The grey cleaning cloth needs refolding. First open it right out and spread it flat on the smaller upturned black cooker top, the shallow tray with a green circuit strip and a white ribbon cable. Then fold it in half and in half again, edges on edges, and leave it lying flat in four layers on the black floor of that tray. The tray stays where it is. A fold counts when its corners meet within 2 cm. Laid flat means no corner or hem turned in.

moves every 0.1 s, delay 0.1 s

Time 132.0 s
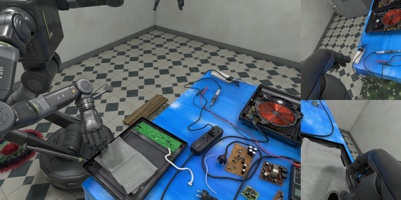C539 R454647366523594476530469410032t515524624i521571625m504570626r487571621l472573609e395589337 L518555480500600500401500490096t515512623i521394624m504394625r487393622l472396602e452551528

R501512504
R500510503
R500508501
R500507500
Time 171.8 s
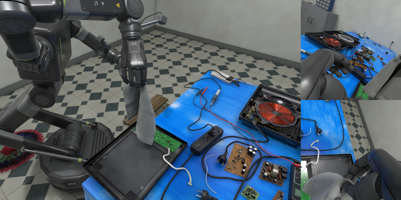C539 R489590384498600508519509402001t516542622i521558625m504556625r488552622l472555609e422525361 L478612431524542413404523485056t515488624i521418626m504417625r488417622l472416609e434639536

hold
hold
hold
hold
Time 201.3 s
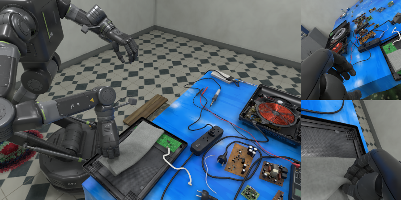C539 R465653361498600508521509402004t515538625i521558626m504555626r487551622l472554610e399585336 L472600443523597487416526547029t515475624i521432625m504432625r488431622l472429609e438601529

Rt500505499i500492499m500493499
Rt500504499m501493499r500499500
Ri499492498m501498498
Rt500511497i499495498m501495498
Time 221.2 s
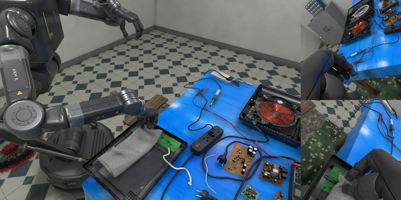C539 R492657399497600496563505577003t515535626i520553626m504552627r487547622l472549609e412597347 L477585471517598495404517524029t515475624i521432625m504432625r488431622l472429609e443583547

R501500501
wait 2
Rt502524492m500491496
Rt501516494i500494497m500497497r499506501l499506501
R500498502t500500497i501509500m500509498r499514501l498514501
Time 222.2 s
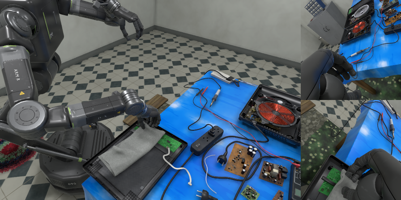C539 R493657400497600496563505577022t515528624i521566626m504565626r487564622l472568610e413598348 L477585471517598495404517524029t515475624i521432625m504432625r488431622l472429609e443583547

R500487499i500501500m500501500
R500484497
R500485497l500501500
R499489498
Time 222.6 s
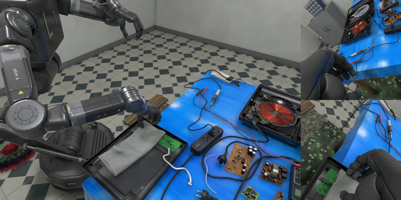C539 R493654399497600496563505577032t515523624i521570625m504570625r488570621l473572609e413596347 L477585471517598495404517524029t515475624i521432625m504432625r488431622l472429609e443583547

hold
hold
hold
R485495488495500504500
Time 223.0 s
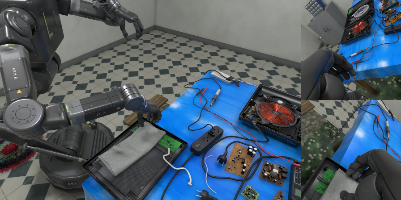C539 R493651399497600496563505577032t515523624i521570625m504570625r488570621l472572609e413595346 L477585471517598495404517524029t515475624i521432625m504432625r488431622l472429609e443583547

R471491476491500508500
R462488467488500510500
R461490467488500510500
R463495469489500509500
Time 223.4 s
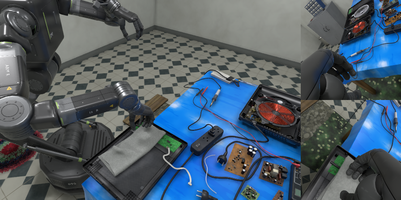C539 R483648389488598485562519576032t515523624i521570625m504570625r488570621l472572609e409589341 L477585471517598495404517524029t515475624i521432625m504432625r488431622l472429609e443583547

R466500472491500508500
R469504475492499507500
R472506478493499506500
R481504485
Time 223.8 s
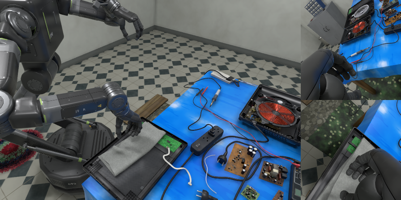C539 R470649378478594474559534573032t515523624i521570625m504570625r488570621l472572609e403580335 L477585471517598495404517524029t515475624i521432625m504432625r488431622l472429609e443583547

hold
hold
R500499502
hold
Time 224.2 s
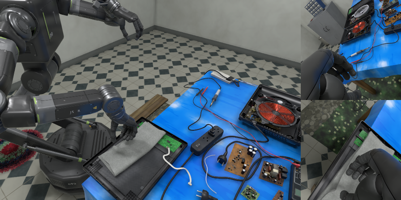C539 R467650375476593471558537572032t515523624i521570625m504570625r488570621l472572609e401577334 L477585471517598495404517524029t515475624i521432625m504432625r488431622l472429609e443583547

hold
hold
R500499501
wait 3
R501505502499501500500
R503510503
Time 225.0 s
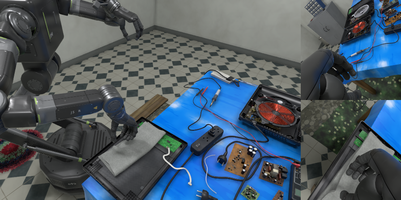C539 R467650375476593471558537572032t515523624i521570625m504570625r488570621l472572609e401577334 L477585471517598495404517524029t515475624i521432625m504432625r488431622l472429609e443583547

R504513503
R502511500
R498509497
R495506494
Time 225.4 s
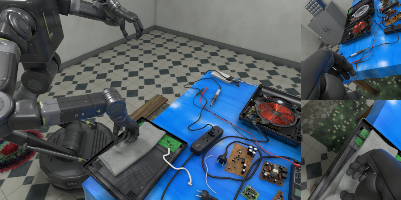C539 R468655376476593471559538572032t515523624i521570625m504570625r488570621l472572609e402581335 L477585471517598495404517524029t515475624i521432625m504432625r488431622l472429609e443583547

R494504493
R493503493
R492502493
R492501492
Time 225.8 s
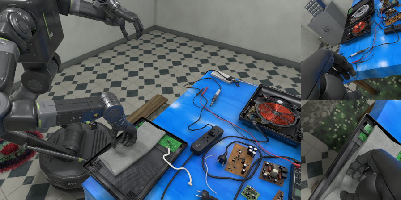C539 R466657373476593471559538572032t515523624i521570625m504570625r488570621l472572609e401579335 L477585471517598495404517524029t515475624i521432625m504432625r488431622l472429609e443583547

R492500491
R492499491
R491499492
R491499492
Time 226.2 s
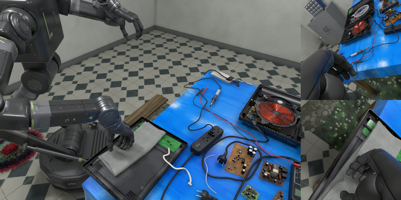C539 R463657370476593471559538572032t515523624i521570625m504570625r488570621l472572609e399576333 L477585471517598495404517524029t515475624i521432625m504432625r488431622l472429609e443583547

R491499492
R491499491
R491499491
R491499491
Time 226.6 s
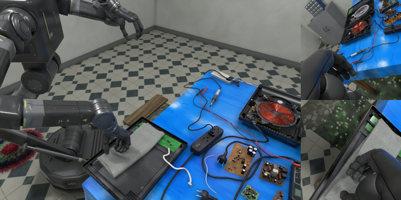C539 R460657366476593471559538572032t515523624i521570625m504570625r488570621l472572609e397571332 L477585471517598495404517524029t515475624i521432625m504432625r488431622l472429609e443583547

R492499491
R492499492
R495498495
R497499498
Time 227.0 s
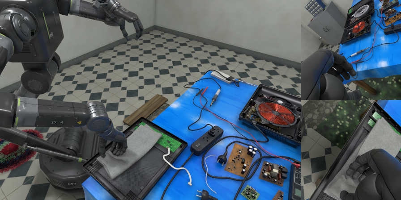C539 R457657363476593471559538572032t515523624i521570625m504570625r488570621l472572609e395566331 L477585471517598495404517524029t515475624i521432625m504432625r488431622l472429609e443583547

R499499500
hold
hold
R502493503
R505487506
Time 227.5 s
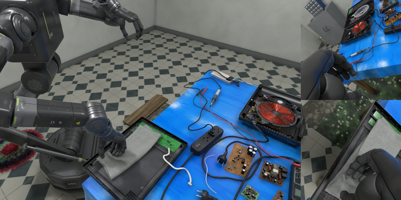C539 R457657362476593471559538572032t515523624i521570625m504570625r488570621l472572609e395565330 L477585471517598495404517524029t515475624i521432625m504432625r488431622l472429609e443583547

R511482513502500498500
R517482520504500496500
R526482530507500494500
R532482536509499493500
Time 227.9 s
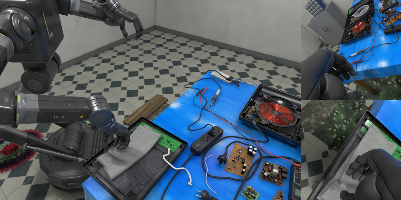C539 R462652368479594474560534573032t515523624i521570625m504570625r488570621l472572609e396566331 L477585471517598495404517524029t515475624i521432625m504432625r488431622l472429609e443583547

R534487539510500492500
R533493539510500492500
R532501539510500491500
R532506538510500491500e517533516
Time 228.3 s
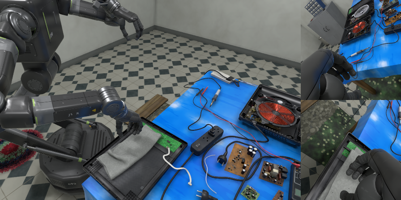C539 R475648382489598486562518576032t515523624i521570625m504570625r488570621l472572609e400577334 L477585471517598495404517524029t515475624i521432625m504432625r488431622l472429609e443583547

R531509538510500492500e517531517
R528509535509500493500
R518506524506500495500
R508502511
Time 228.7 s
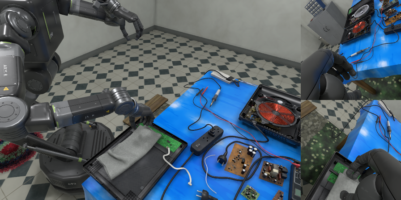C539 R487651396498600498563503578032t515523624i521570625m504570625r488570621l472572609e407589340 L477585471517598495404517524029t515475624i521432625m504432625r488431622l472429609e443583547

hold
R499498501500500499500
hold
hold
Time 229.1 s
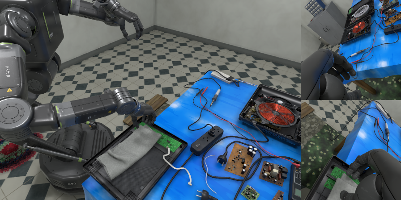C539 R488652398500600499563501578032t515523624i521570625m504570625r488570621l472572609e408591342 L477585471517598495404517524029t515475624i521432625m504432625r488431622l472429609e443583547

R500504500502500499500
R500508499503500498500
R500511499503500497500
R500510499503500497500
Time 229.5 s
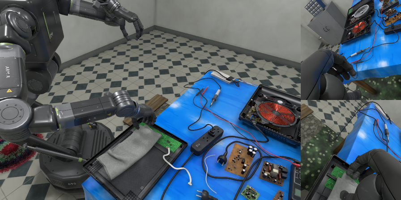C539 R488654397501600502563498578032t515523624i521570625m504570625r488570621l472572609e407592342 L477585471517598495404517524029t515475624i521432625m504432625r488431622l472429609e443583547

R500508500
R500506500
R499504500
R499503501
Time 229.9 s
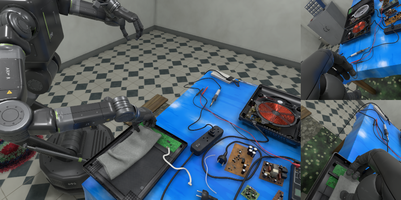C539 R489657397503600504563494578032t515523624i521570625m504570625r488570621l472572609e406593342 L477585471517598495404517524029t515475624i521432625m504432625r488431622l472429609e443583547

R499502501
hold
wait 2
R499499500t500504500i500495500m500495500r500496500l500495500
R498499499
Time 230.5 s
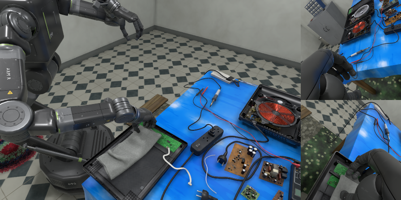C539 R489658397503600504563495578032t515523624i521570625m504570625r488570621l472572609e406594342 L477585471517598495404517524029t515475624i521432625m504432625r488431622l472429609e443583547

Ri500495500m500495500r500496500l500495500
R498498499t500503500i500495500m500495500r500496500l500495500
R498498499t500503500i500495500m500495500r500496500l500495500
Rt500503500i500495500m500494500r500496500l500495500
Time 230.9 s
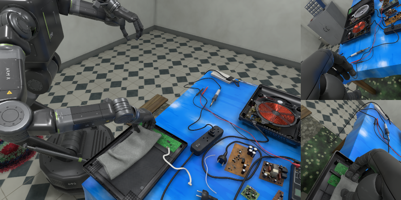C539 R488658397503600504563495578022t515527624i521564625m504564626r488565621l472566609e405594342 L477585471517598495404517524029t515475624i521432625m504432625r488431622l472429609e443583547

R498498499t500504500i500495500m500494500r500496500l500495500
Ri500495500m500494500r500496500l500495500
R498498499t500504500i500495500m500494500r500496500l500494500
R498498500t500504501i500494500m500494500r500496500l500494500
